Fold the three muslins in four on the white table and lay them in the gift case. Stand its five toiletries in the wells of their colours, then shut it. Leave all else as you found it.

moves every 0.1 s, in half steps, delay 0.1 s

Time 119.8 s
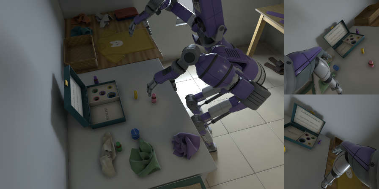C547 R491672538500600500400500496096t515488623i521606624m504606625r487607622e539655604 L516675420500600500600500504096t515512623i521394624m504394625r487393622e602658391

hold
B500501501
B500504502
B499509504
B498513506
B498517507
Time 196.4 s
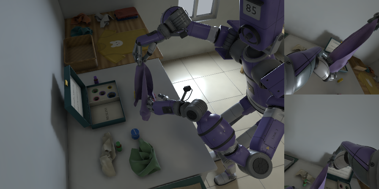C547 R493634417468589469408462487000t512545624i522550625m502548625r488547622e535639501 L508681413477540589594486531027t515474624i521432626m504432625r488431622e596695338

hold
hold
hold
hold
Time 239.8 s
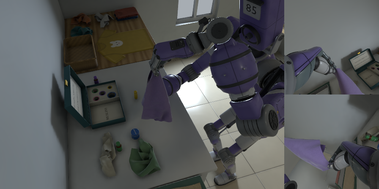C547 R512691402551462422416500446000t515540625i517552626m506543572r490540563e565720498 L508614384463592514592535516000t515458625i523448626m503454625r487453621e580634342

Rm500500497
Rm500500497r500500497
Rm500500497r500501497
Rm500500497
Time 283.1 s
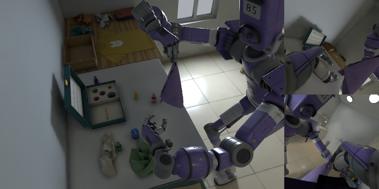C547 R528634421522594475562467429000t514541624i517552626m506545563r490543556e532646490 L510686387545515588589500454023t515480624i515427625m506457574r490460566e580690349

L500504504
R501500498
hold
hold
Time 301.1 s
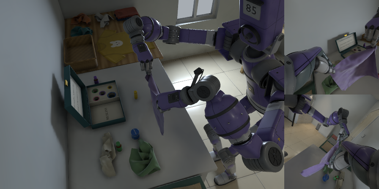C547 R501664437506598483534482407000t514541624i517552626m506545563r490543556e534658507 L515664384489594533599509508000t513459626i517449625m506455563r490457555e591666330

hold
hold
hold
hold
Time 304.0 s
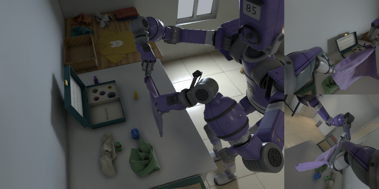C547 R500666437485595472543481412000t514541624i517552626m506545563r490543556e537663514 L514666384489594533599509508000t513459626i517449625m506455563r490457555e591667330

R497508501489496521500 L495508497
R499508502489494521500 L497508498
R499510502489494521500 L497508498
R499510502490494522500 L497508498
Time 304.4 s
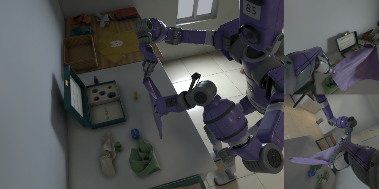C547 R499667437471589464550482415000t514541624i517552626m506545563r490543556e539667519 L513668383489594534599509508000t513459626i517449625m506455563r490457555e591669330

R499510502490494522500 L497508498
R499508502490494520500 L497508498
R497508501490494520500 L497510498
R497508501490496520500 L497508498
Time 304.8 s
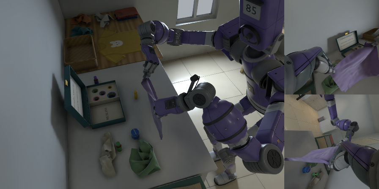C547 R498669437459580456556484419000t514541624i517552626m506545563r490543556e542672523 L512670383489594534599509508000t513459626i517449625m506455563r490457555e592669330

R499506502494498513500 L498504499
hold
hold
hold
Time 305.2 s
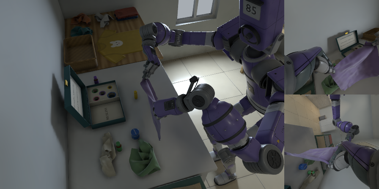C547 R497670437452573451559486421000t513541624i517552626m506545563r490543556e544674525 L512671382489594533599509508000t513459626i517449625m506455563r490457555e592670330

hold
hold
hold
hold
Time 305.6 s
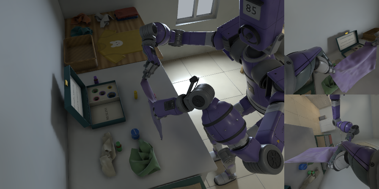C547 R497670437452573451559486421000t514541624i517552626m506545563r490543556e544674525 L512671382489594533599509508000t513459626i517449625m506455563r490457555e592670330

hold
hold
hold
hold
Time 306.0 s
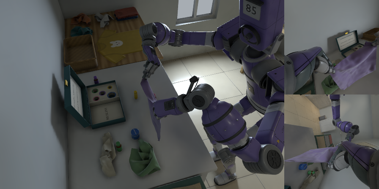C547 R497670437453573451559486421000t514541624i517552626m506545563r490543556e544674525 L512671382489594533599509508000t513459626i517449625m506455563r490457555e592670330

hold
hold
hold
hold
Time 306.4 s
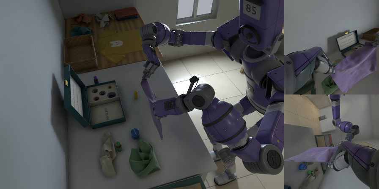C547 R497670437453573451559486421000t513541624i517552626m506545563r490543556e544674525 L512671382489594533599509508000t513459626i517449625m506455563r490457555e592670330

hold
hold
hold
hold
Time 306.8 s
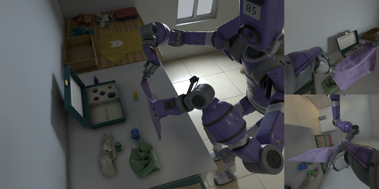C547 R497670437453573451559486421000t514541624i517552626m506545563r490543556e544674525 L512671382489594533599509508000t513459626i517449625m506455563r490457555e592670330

R484508495502500501500 L483508496
R469516492503500502500 L471514493500502500500
R468522491 L471518493500504500500
R477522492503500502500 L478520493500504500500
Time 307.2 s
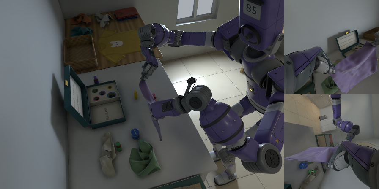C547 R494672436452574452559487421000t513541624i517552626m506545563r490543556e543674523 L509673382489594534599509508000t513459626i517449625m506455563r490457555e591671331

R488522497 L491522496e503504499
R498524499 L498524499501502498500
R506530502 L506528502
R512530503e512510518 L511530505499500497500
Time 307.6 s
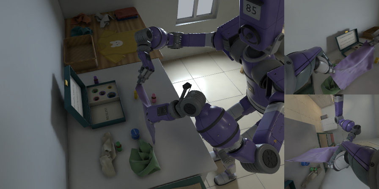C547 R491677435452574453560489420000t513541624i517552626m506545563r490543556e542676521 L506677381491594534600508505000t513459626i517449625m506455563r490457555e591672331

R516530505 L516530505499500497500
R518530505 L517530504500500496500
R520528506 L518526505500500496500
R520524506 L518524505
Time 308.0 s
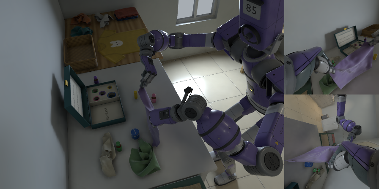C547 R494683436451574453559489420000t514541624i517552626m506545563r490543556e545679525 L509684382493594534600506505000t513459626i517449625m506455563r490457555e594675330

R520522506501498498500 L520524506499500497500
R522520507 L523524505
R524520506501500498500 L524522506499500497500
R526520505 L526520507500500496500
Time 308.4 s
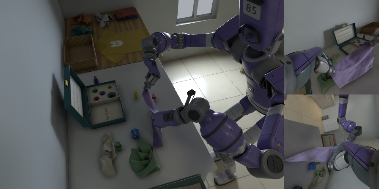C547 R499689437452574453560489421000t513541624i517552626m506545563r490543556e549682529 L514689383494594534600504505000t513459626i517449625m506455563r490457555e597677329

R524522506501500498500 L526520507
R526520507 L524520506
R526520507501498498500 L524518506499500497500
R527520506 L526520507500500496500
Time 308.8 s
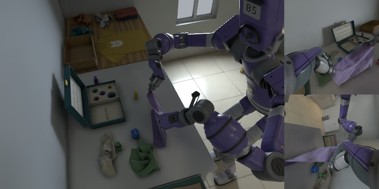C547 R504693439452575454560489420000t514541624i517552626m506545563r490543556e552683533 L519694384496594534600502505000t513459626i517449625m506455563r490457555e601679327

R524520506501500498500 L524520506
R524522506504500498500 L524520506
R524520506502500497500 L524522506499500497500
R524520506502500497500 L524522506500500496500
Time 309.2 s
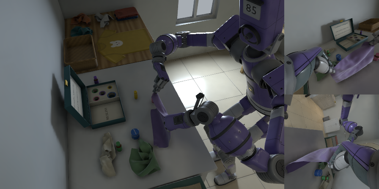C547 R510698440454576455560489421000t513541624i517552626m506545563r490543556e556684536 L525698386498594534600501505000t513459626i517449625m506455563r490457555e605681326

R524522506502498497500 L523522508
R522520507502498497500e512494515 L522520507499500497500
R523520505503500495500 L524522506
R524520506503500495500 L524522506500502496500
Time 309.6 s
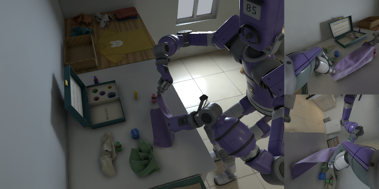C547 R515702442456578456560489421000t513541624i517552626m506545563r490543556e559684539 L530703388500594534600498505000t513459626i517449625m506455563r490457555e609682325

R524522506502500497500 L524522506
R523522505502500497500 L523520505499500497500
R523522505502498497500 L523522505
R522520507502498497500 L522520507501500498500e516498494
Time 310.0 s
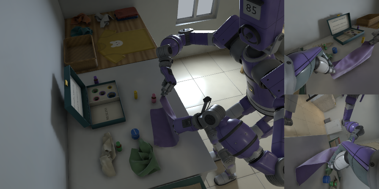C547 R521707443458580458559489420000t513541624i517552626m506545563r490543556e562684542 L536708389502594534600496505000t513459626i517449626m506455563r490457555e613683324

R514512504 L514512504501500498500
hold
hold
hold
hold
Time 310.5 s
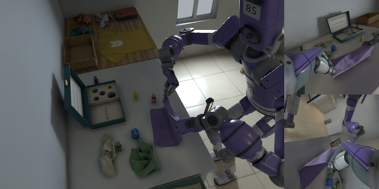C547 R524710444460581458560489421000t513541624i517552626m506545563r490543556e563684544 L539711390503594535600495505000t513459626i517449626m506455563r490457555e615683323

hold
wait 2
R493506500503498499500 L484502499498500496500
R486514500507496497500 L469506499494502494500
R483518501507496497500 L465508499494504494500
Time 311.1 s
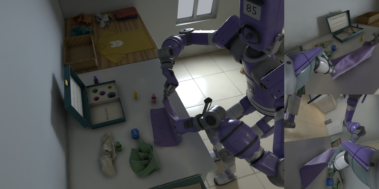C547 R523711444460582459561490421000t513541624i517552626m506545563r490543556e563684543 L537711390505594534600493505000t513459626i517449626m506455563r490457555e613683324

R484516499505496496500 L468510498494504494500
R486516500505494496500 L469510499494502494500
R487518501506494499500 L469510499493502496500
R487518501506496499500 L471512500493502496500
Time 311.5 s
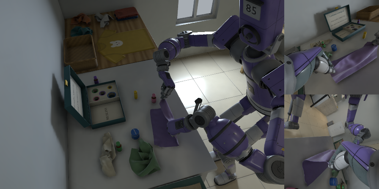C547 R520715444464585461564491423000t513541624i517552626m506545563r490543556e560686539 L530713389510595529599489503000t513459626i517449626m506455563r490457555e605685327

R488518500507496497500 L473514501494502494500
R487520501507496497500 L474516500494502494500
R487520501504496498500 L476518501494504494500
R488520500504496498500 L476520501494504494500
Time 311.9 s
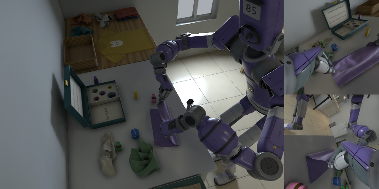C547 R517719444467587463566493425000t513541624i517552626m506545563r490543556e558688536 L524716389515596525599484501000t513458626i517449626m506455563r490457555e599686331

R490520501506496499500 L476522501494502494500
R490520501506496499500 L477526502495502492500
R490522501506496499500 L479526503495502492500
R490522501505496496500 L480526501494502494500
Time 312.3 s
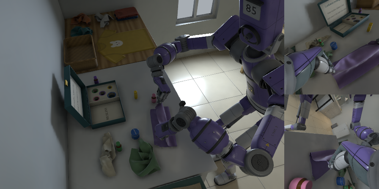C547 R515724445469589465568495427000t513541624i517552626m506545563r490543556e556690533 L519722389521595521598479499000t513458626i517449626m506455563r490457555e593687335

R490522501505496496500 L480528501494504494500
R493524500506496499500 L483528501496504495500
R493524500506496499500 L484528502496502495500
R493524500506496499500 L487528501497502493500
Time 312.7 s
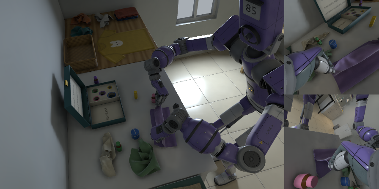C547 R513729445472591468571496429000t513541624i517552626m506545563r490543556e554691530 L515728389526595517597474498000t513458626i517449626m506455563r490457555e589688339

R494524498 L486528503497504493500
R496526500504498500500 L487528501497504493500
R496526500506498499500 L487530501496504495500
R496526500506498499500e495500490 L487530501496504495500
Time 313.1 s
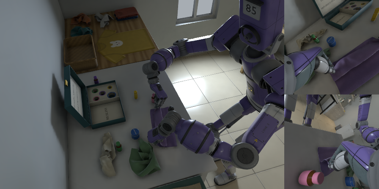C547 R512735445474592471572499431000t513541624i517552626m506545563r490543556e554693527 L512734390531594514595469496000t513458626i517449626m506455563r490457555e585689343

R496526500504498500500 L490530501497502493500
R498514499502498501500 L496518500
R500506500 L500506500
R500500500
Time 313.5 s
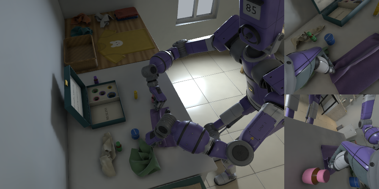C547 R511739445474593472573500432000t513541624i517552626m506545563r490543556e553693525 L511739390535593512594466495000t513458626i517449626m506455563r490457555e583690346

hold
hold
R506484502 L507482500501500503500
R513470501 L514464500501500506500
R517466504 L519458500503500507500e515484474
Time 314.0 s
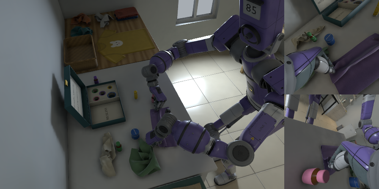C547 R511738445474593472573500432000t513541624i517552626m506545563r490543556e553693526 L511738390534593512594467495000t513458626i517449626m506455563r490457555e584690346

R518468502 L519462503503500507500
R518468502 L521464501503498507500
R521472501 L523466501504498505500
R522474502 L525468502502500504500
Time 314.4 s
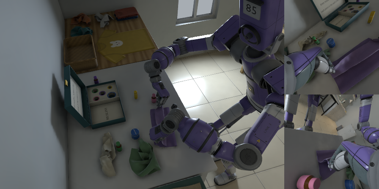C547 R515730445474592472573500432000t513541624i517552626m506545563r490543556e553691529 L515729390528595514596472495000t513458626i517449626m506455563r490457555e587687340

R522476502 L525472502501500506500
R522476502 L528472501503500507500
R525476502 L531474501503500507500
R528476501 L534474503500500507500
